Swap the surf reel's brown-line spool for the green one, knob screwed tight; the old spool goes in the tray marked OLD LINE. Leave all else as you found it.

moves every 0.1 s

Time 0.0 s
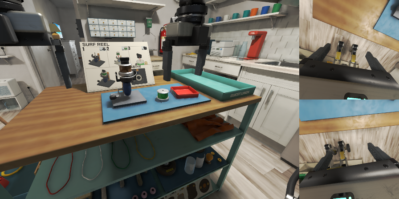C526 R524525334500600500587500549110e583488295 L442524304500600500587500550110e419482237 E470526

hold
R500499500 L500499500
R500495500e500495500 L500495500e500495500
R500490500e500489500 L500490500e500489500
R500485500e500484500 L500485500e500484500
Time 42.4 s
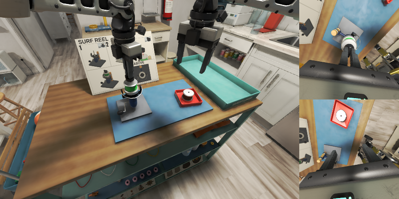C544 R535554343500600500572500431080e590511298 L481567348500600500565500424009e439500290 E493544

L499507500500503500500
L500505500500519500500
L500502500500537500500
L500502500500545500500
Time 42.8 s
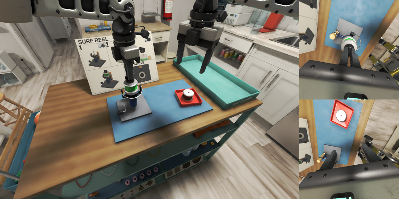C544 R535554343500600500572501431080e590511298 L481568348500600500542500409009e438502291 E493544

L500502500500547500500
L500502500500547500500
L500502500500544500500
L499502500500528500500
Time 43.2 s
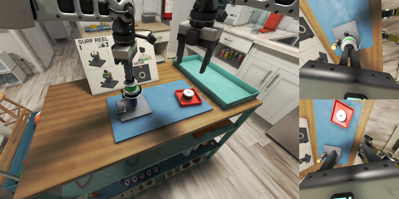C544 R535554343500600500572500431080e590511298 L481568348500600500476500403009e436505292 E493544

hold
hold
hold
L500502500500501500540
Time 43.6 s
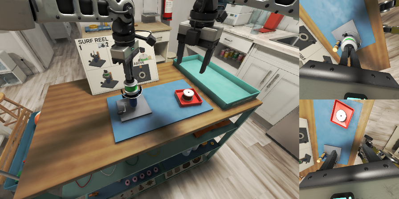C544 R535554343500600500572501431080e590511298 L480568348500600500468500405009e436505292 E493544

L500502500500501500540
L500502500500500500540
L500500501500500500511
L500499500
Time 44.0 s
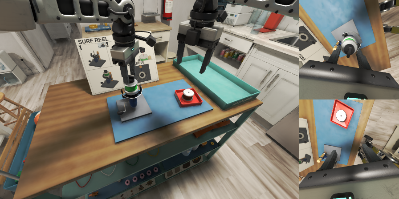C544 R535554343500600500572500431080e590511298 L480569348500600500467500406050e436505292 E493544

hold
L503499495
L509499485e499488495
L508499475e492484492
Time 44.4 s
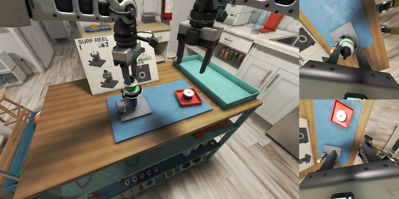C544 R535554343500600500572500431080e590511298 L483569344500600500467500406050e435503291 E493544

L500499469
L487500475
L475500490
L472500507
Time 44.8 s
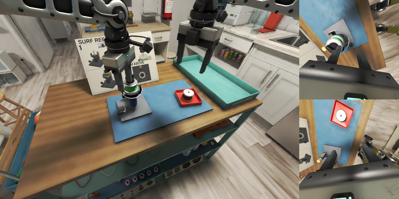C544 R535554343500600500572501431080e590511298 L476569337501600500467500406050e427498287 E493544

L478500519
L492500524500499501500
L509500524
L522500515
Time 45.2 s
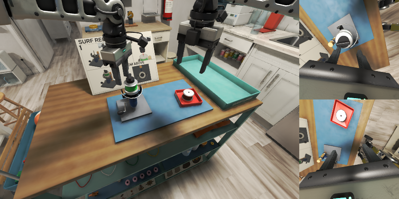C544 R535554343500600500572500431080e591511298 L475569346500600500467500405050e429502290 E493544

L530501501
L526501487
L514500475
L497499474
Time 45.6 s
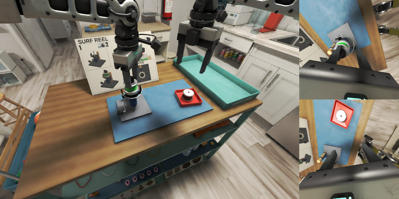C544 R535554343500600500572500431080e590511298 L483569339500600500467500405050e434501290 E493544

L482500481
L473500495
L471500508
L479501518
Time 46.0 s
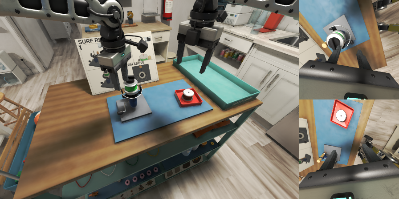C544 R535554343500600500572501431080e591511298 L473569339500600500467500405050e425499287 E493544

L495501526
L512500523
L524500512
L528501497
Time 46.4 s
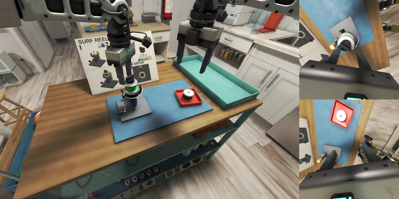C544 R535554343500600500572500431080e591511298 L479569346500600500468500405050e432503291 E493544

L526500484
L514500477
L496500475
L480500481
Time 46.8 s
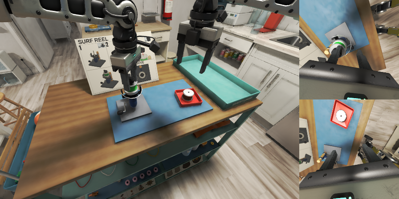C544 R535554343500600500572500431080e590511298 L481569336500600501467500406050e431500289 E493544

L471500495
L473500511
L482500523
L498501525
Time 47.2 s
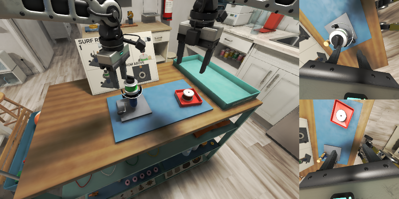C544 R535554343500600500572500431080e591511298 L472569342500600500467500405049e425501288 E493544

L514501521
L524500511
L530500497
L525500484e509491497
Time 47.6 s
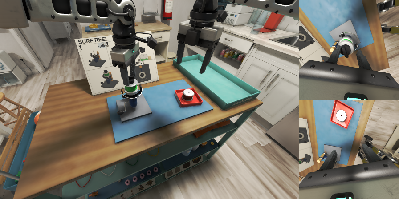C544 R535554343500600500572500431080e591511298 L483569344500600500467500405050e434503291 E493544

L510500473
L492500475
L478500485
L472500499
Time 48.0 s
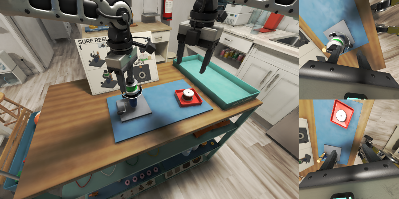C544 R535554343500600500572501431080e590511298 L478569336500600501467501406050e428499288 E493544

L472500512
L477501519
L483501521
L496500521
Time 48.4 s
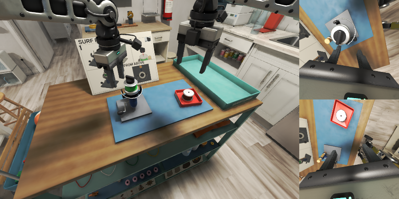C544 R535554343500600500572500431080e591511298 L469570344500600500468500405050e424501288 E493544

L511500521
L523500515
L529500504
L524500498
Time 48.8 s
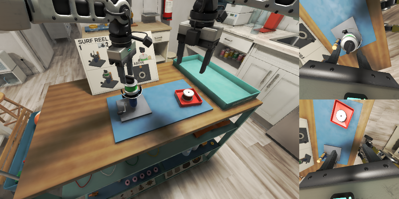C544 R535554343500600500572500431080e590511298 L479570348500600500467500406050e434505292 E493544

L511500498
hold
hold
hold
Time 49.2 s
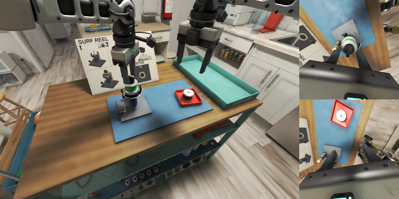C544 R535554343500600500572500431080e591511298 L480570348500600500467500405050e436505292 E493544

L500499500500500500460
L500499500500500500460
L500500500500500500460
hold
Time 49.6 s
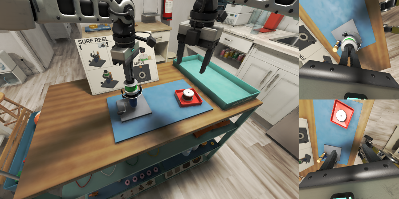C544 R535554343500600500572500431080e590511298 L480569348500600500468500405009e436505292 E493544

hold
hold
L500500500500512500500
L500500500500532500500
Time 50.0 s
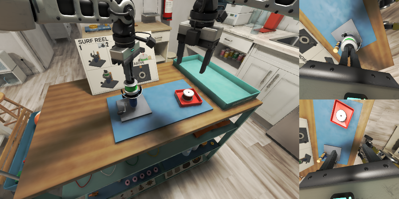C544 R535554343500600500572500431080e590511298 L480569348500600500455500411009e436505292 E493544

L500500500500546500500
L500500500500553500500
L500500500500555500500
L500500500500555500500
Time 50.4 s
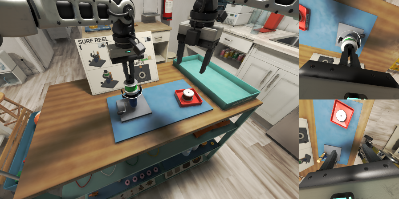C544 R535554343500600500572500431080e591511298 L480569348500600500405500469009e434508293 E493544

L500500500500555500500
L500500500500556500500e499503501
L500500500500555500500
L500500500500552501500
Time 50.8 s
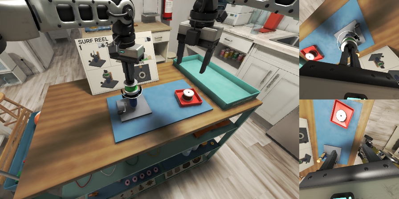C544 R535554343500600500572500431080e590511298 L480569348500600500413500549009e433510293 E493544

L500500500500546501500
L500500500500538500500
L500500500500532500500
L500500500500531500500
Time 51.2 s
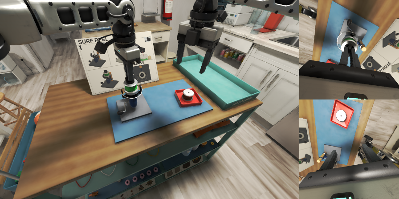C544 R535554343500600500572500431080e590511298 L480569348500600500451500587009e433512294 E493544

L500500500500531500500
L500500500500531500500
L500500500500525500500
L500500500500514500500
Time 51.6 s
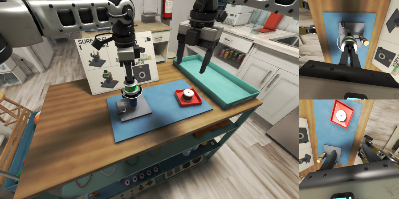C544 R535554343500600500572500431080e590511298 L480569348500600500485500599009e432513294 E493544

hold
hold
L500500500500502500540
L500500500500502500540
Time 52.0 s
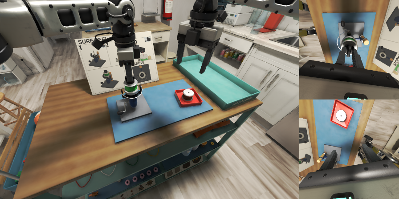C544 R535554343500600500572500431080e590511298 L480569348500600500487500599036e432513294 E493544

L500500500500502500530
hold
L500499500
L500490500
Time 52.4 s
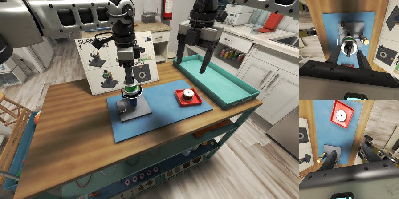C544 R535554343500600500572500431080e590511298 L480569348500600500488500599051e432513294 E493544

L499479499
L495472497
L489472495
L480478490
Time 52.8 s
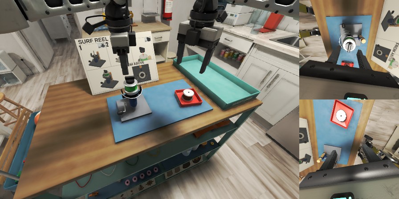C544 R535554343500600500572500431080e590511298 L477558346501600500488500599051e431508292 E493544

L471485486
L462489482e461489483
L456490479
L453490477
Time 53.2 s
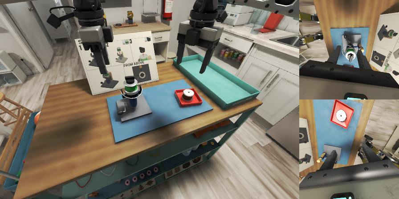C544 R535554343500600500572500431080e590511298 L460552338501600500488500599051e415504285 E493544

L455490478
L464493482
L475495488
L488497494
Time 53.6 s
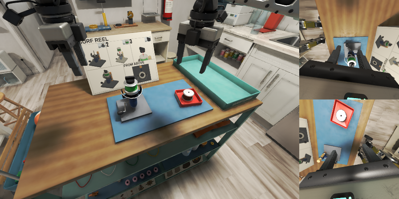C544 R535554343500600500572500431080e591511298 L446550332501600500488500599051e401504277 E493544

L496499498
hold
hold
hold
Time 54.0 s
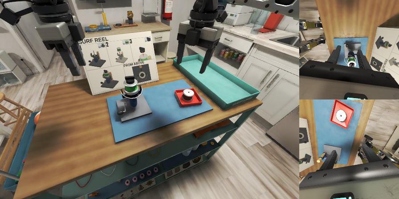C544 R535554343500600500572500431080e591511298 L446550331500600500488500599051e400504276 E493544

hold
hold
hold
hold
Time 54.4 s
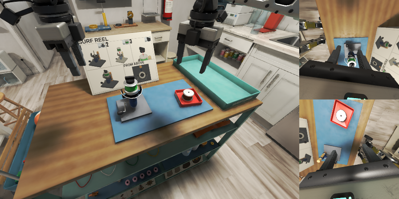C544 R535554343500600500572500431080e590511298 L446550331500600500488500599051e400504276 E493544

done
